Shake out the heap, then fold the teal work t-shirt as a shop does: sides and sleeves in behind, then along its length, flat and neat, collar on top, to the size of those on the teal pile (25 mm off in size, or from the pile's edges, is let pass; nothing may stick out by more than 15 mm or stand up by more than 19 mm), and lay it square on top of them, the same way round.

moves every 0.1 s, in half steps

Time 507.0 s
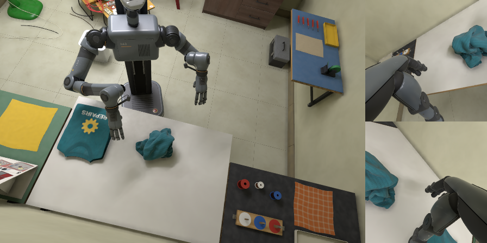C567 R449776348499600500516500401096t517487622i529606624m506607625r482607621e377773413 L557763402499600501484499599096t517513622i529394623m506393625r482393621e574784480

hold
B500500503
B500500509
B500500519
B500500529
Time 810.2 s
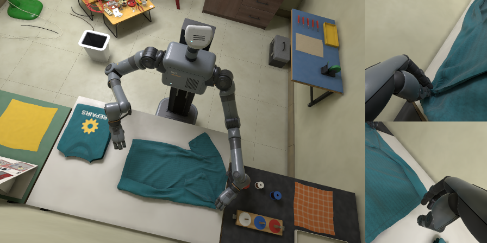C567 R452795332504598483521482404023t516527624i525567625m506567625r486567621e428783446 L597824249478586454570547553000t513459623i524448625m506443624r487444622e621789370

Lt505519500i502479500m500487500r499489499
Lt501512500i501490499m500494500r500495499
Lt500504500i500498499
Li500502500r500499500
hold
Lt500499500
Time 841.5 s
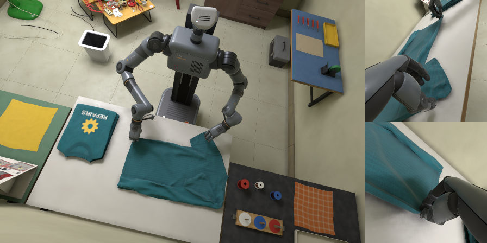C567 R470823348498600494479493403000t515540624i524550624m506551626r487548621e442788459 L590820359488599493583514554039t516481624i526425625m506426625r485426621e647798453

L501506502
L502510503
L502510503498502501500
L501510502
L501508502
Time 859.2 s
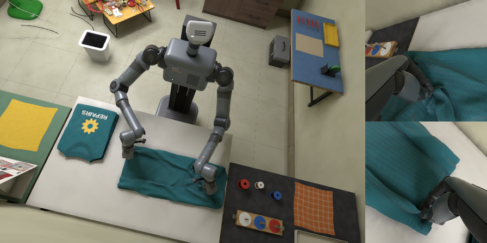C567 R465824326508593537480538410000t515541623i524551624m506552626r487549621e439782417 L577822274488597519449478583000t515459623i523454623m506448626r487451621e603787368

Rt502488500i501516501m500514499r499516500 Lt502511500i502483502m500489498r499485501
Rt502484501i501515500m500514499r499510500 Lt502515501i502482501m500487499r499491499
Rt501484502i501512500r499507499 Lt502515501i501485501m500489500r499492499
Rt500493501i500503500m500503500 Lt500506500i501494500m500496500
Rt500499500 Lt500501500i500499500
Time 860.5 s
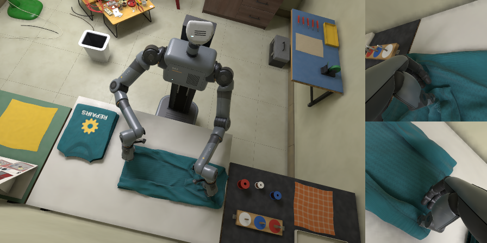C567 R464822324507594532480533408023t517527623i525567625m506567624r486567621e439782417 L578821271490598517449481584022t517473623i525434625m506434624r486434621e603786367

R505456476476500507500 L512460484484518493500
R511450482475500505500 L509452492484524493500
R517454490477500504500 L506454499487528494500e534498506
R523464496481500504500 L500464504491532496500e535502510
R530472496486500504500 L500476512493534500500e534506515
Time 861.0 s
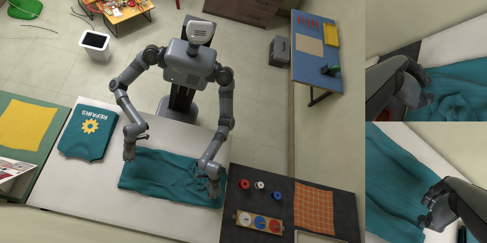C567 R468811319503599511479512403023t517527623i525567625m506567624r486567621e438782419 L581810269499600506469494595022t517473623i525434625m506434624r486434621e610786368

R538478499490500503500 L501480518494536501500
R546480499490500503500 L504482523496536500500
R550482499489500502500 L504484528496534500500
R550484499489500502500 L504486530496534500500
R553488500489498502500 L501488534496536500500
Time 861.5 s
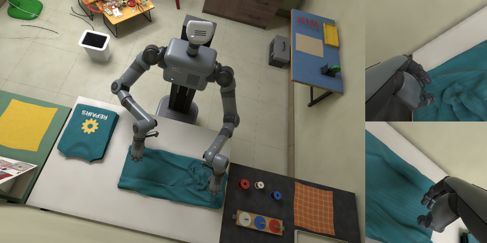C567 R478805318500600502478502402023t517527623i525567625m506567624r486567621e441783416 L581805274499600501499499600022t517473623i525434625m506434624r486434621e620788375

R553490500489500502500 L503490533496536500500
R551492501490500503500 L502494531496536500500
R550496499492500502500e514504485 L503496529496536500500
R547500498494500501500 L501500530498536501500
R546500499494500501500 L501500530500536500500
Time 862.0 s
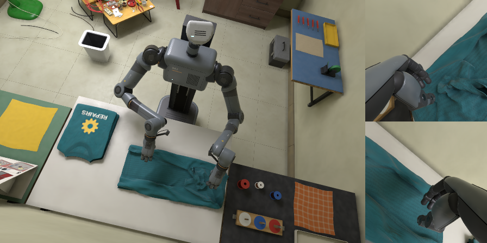C567 R494804317498600493479492403023t517527623i525567625m506567624r486567621e446785413 L582804284499600497537503593022t517473623i525434625m506434624r486434621e628790382

R544502500494500501500 L498500529500536500500
R544502500496500500500 L498500529500536500500
R544504500496500500500 L496502530500536500500
R544506500496500500500 L496502530501536502500
R544506500496500500500 L496502533503536501500
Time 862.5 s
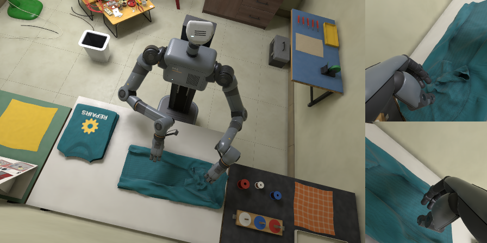C567 R506804317497599488479488403023t517527623i525567625m506567624r486567621e452788409 L581804292498600497566504575022t517473623i525434625m506434624r486434621e634789385

R544508500496498500500 L496504533502534499500
R535508501496500500500 L496504525500526500500
R523506500 L496502516500518500500
R512502500 L498502508500510500500
hold
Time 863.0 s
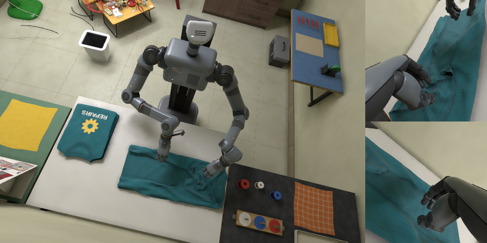C567 R514806317497599485479485404023t517527623i525567625m506567624r486567621e457789407 L580805298497600498581503558022t517473623i525434625m506434624r486434621e636788387

hold
hold
L494504506503502498500t500495500i500505500m500505500r500505500
L489510509506504494500
L482516513507504492500t500495500m500504500
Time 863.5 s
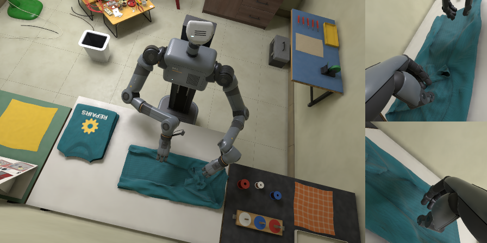C567 R514806317497599485479485403023t517527623i525567625m506567624r486567621e457789407 L579807299500600501582499557013t517468623i525438625m506439624r486439621e636788386

L479518516506506490500t500492498i500505499m500502499
L478520517507506489500t500499500i500501500m500501500
L478522517507506489500t500495499i500504499m500502500
L476522518507506489500t501488496i499507498m500504499
L478520517507506489500t500502500i500498500m500499500
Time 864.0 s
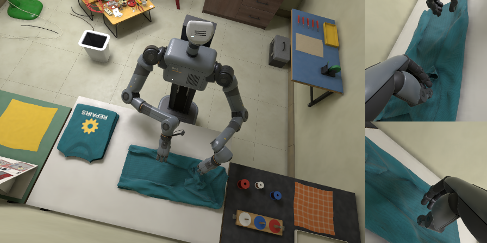C567 R514806317497599485479485403023t517527623i525567625m506567624r486567621e457789407 L573812304511599507585487551000t518458621i524445623m506442624r486439621e634788384

L483516514507506492500t499507502m500498501
L487510510504504495500m500498501
R500500500 L493504504
Lt500501500
hold
L501500502
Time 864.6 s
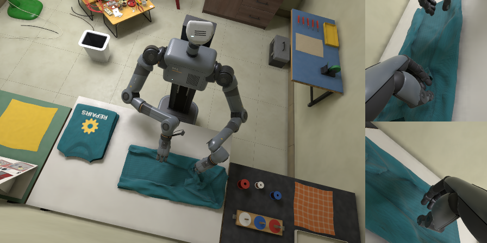C567 R514806317497599485479485403023t517527623i525567625m506567624r486567621e457789407 L571814306514599509585483549011t517467623i525439624m506440625r486439621e633787382

hold
L500506500
L498512501499500498500
L497520502
L497524502
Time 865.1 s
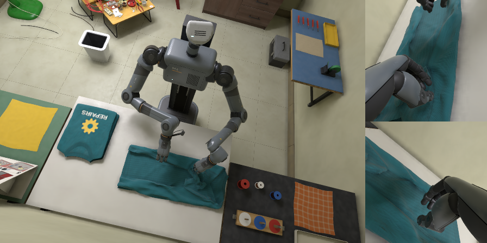C567 R514806317497599485479485403023t517527623i525567625m506567624r486567621e457789407 L570818306515598509585482549011t517467623i525439624m506440625r486439621e633788383

L497526502
L497528502
L496522500
L494514497
L486506492
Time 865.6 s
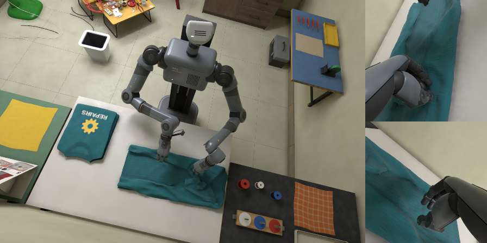C567 R514806317497599485479485403023t517527623i525567625m506567624r486567621e457789407 L569823306515598509585482549011t517467623i525439624m506440625r486439621e632790384

L477500488
L476496486
L479492487
L480488489
L480484489
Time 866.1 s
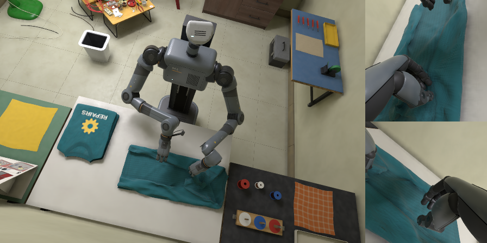C567 R514806317497599485479485403023t517527623i525567625m506567624r486567621e457789407 L563821303515598509585482549011t517467623i525439624m506440625r486439621e627789380

L480484489
L481484490
L481486490
L480490489
L477494488
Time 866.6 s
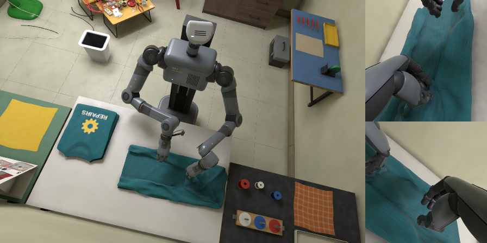C567 R514806317497599485479485403023t517527623i525567625m506567624r486567621e457789407 L557818300515598509585482549011t517467623i525439624m506440625r486439621e623787375

L478496490
L478500490
L477502488
L477502488
L477504488
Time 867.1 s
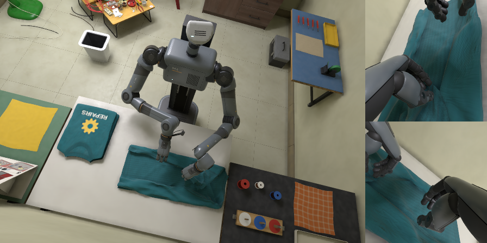C567 R514806317497599485479485403023t517527623i525567625m506567624r486567621e457789407 L551818296515598509585482549011t517467623i525439624m506440625r486439621e618786371

L479508487
L479508487
L480510489
L478510490
L480506489
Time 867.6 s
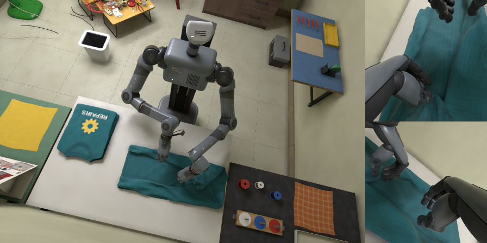C567 R514806317497599485479485403023t517527623i525567625m506567624r486567621e457789407 L545821293516598509585482549011t517467623i525439624m506440625r486439621e612785368

L480500486
L483492487
L487484489
L494476494498500504500
L503474498495498507500
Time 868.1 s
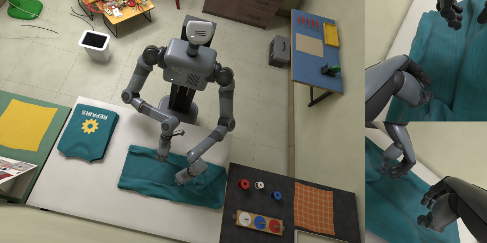C567 R514806317497599485479485403023t517527623i525567625m506567624r486567621e457789407 L541818290515599508586483549011t517467623i525439624m506440625r486439621e609783366

L511474498495496507500
L513476499495496507500
L513476499495496507500
L513480499495496507500
L516482500497496506500
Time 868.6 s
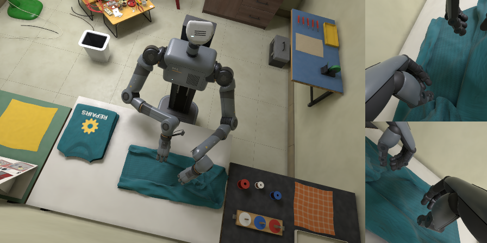C567 R514806317497599485479485403023t517527623i525567625m506567624r486567621e457789407 L545811290506600503584493553011t517467623i525439624m506440625r486439621e613784368

L516484500497496506500
L518484499496496505500
L521484500496496505500
L523484500496496505500
L524486502497494506500
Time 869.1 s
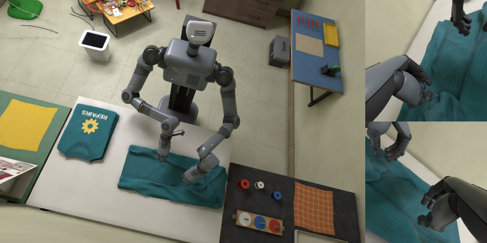C567 R514806317497599485479485403023t517527623i525567625m506567624r486567621e457789407 L550807289501600500582499557011t517467623i525439624m506440625r486439621e618785371

L524488502497494506500
L528490500496496505500
L529492502496496505500
L530492504499496505500
L523494503498498504500
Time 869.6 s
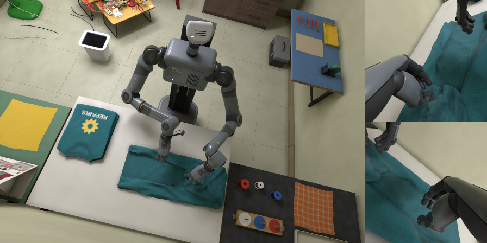C567 R514806317497599485479485403023t517527623i525567625m506567624r486567621e457789407 L558804290496600497580505560011t517467623i525439624m506440625r486439621e623787375

L516498500497498502500
L509498499
hold
hold
hold
R505502497t500496500i500504500m500504500r500504500
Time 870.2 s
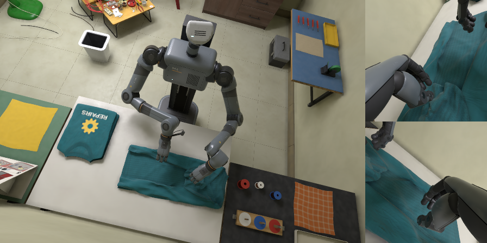C567 R514806317497599485479485403024t517527623i525567625m506567624r486567621e457789407 L559804290495600495579507561011t517467623i525439624m506440625r486439621e625788376

R512504493504500500500
R519508489506500499500
R523510487508500498500e518492478
R524512489508500498500
R522512490509500499500
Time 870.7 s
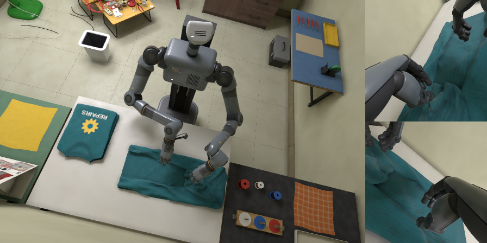C567 R520809314498600492479492403031t517523623i526571625m506571624r485570621e461788403 L559804290495600495579507561011t517467623i525439624m506440625r486439621e625788376

R520514491511498498500
R519514489508500498500
R517516490508500498500
R514516492508500498500
R513518495510500497500
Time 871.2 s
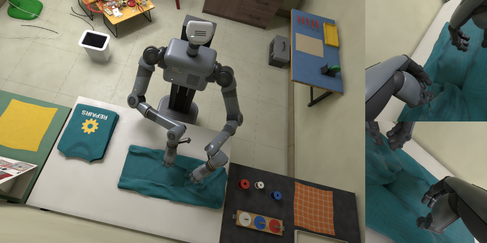C567 R525813312500600501479501402031t517523623i526571625m506571624r485570621e467787399 L559804290495600495579507561011t517467623i525439624m506440625r486439621e625788376

R512522493512500497500
R512524493512500497500
R509524495510500497500
R507518496508500498500
R503512498506500499500
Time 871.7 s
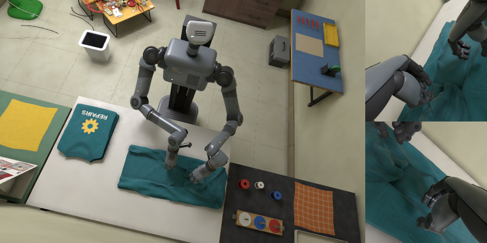C567 R527819310502599511479511403031t517523623i526571625m506571624r485570621e472786396 L559804290495600495579507561011t517467623i525439624m506440625r486439621e625788376

R502508499
hold
hold
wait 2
R498504501
R498508501
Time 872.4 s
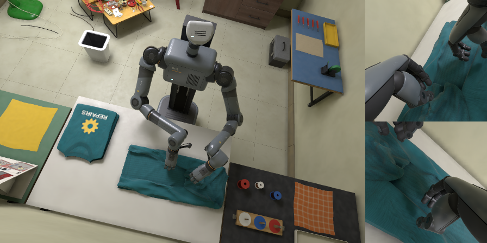C567 R527821311502599511479512403031t517523623i526571625m506571624r485570621e472786396 L559804290495600495579507561011t517467623i525439624m506440625r486439621e625788376

R500510500
R500510500
R501510502
R500510500502500499500
R500510500
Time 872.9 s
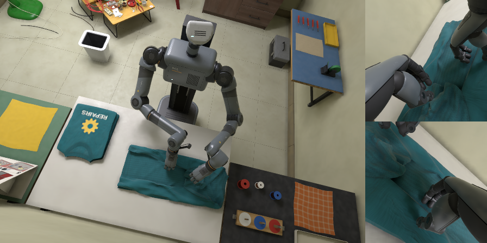C567 R527824311503599512479512403031t517523623i526571625m506571624r485570621e472787397 L559804290495600495579507561011t517467623i525439624m506440625r486439621e625788376

R500508500
hold
hold
R500502500t500502500i500498500m500499500r500499500
R500504500t500506500i499495500m500495500r500496500
R501504502t500505500i499495500r500496500
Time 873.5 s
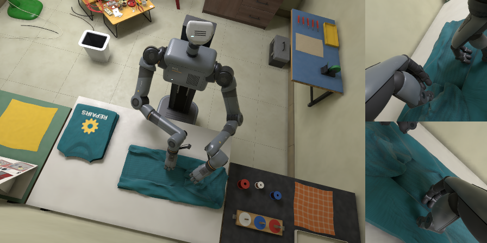C567 R527825311503599512479512403027t517525623i525568625m506569624r485569621e473787397 L559804290495600495579507561011t517467623i525439624m506440625r486439621e625788376

R500502504t500504500i499494500m500495500r500496500
Rt500503500i499494500m500495500r500496500
R500500504t500503500i499494500m500495500r500496500
R500502504t500504500i499494500m500495500r500496500
R500502504t500504500i499494500m500495500r500496500
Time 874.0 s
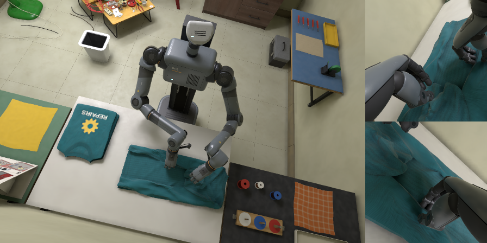C567 R528825312503599512479512403012t517531623i525559625m506561625r486562621e472788398 L559804290495600495579507561011t517467623i525439624m506440625r486439621e625788376

Rt500504500i499494500m500495500r500496500
R501500502t500504500i499493499m500495500r500496500
R501500502t500504500i499493499m500495500r500495500
Rt500504500i499494499m500495500r500495500
Rt500505500m500495500r500495500
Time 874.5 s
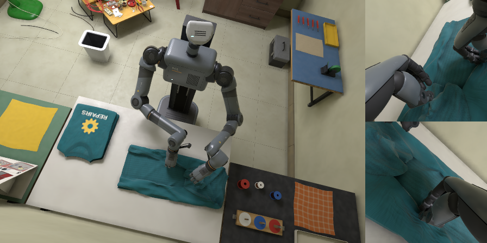C567 R528825312503599512479512403000t517536624i524551625m506553625r487555621e472788398 L559804290495600495579507561011t517467623i525439624m506440625r486439621e625788376

Rt500506500m500494500r500495500
Rt500507500r500495500
Rt501510497i500494498m500497498r500495500
Rt504527489i499485493m500491495
Rt506541478i498477488m500486492
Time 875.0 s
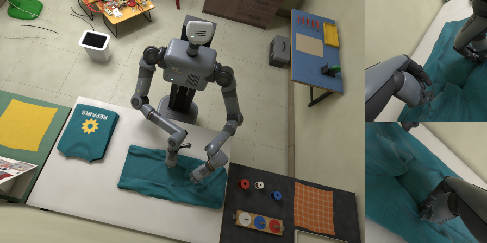C567 R528825312503599512479512403000t516538624i524550625m506550625r487548621e472788398 L559804290495600495579507561011t517467623i525439624m506440625r486439621e625788376

Rt507544475i498474486m500485492
Ri498478488
Rt508540476m500484491
hold
hold
